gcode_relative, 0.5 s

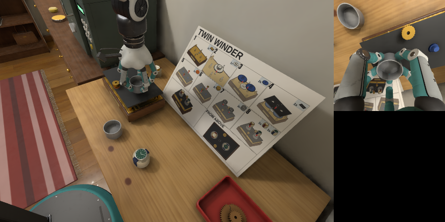R 532 214 111, 0 0 -100, 90 43 0, 52, tips 0 -33 146, 33 -11 146, 20 28 146, -20 27 146, -31 -10 146. Camera 396 -240 505, 33 57 -76, 89 -45 5

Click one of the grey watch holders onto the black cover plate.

G91 G1 X0.2 Y-0.3 Z-14.2 A0.0 B0.0 C0.0 S36.9
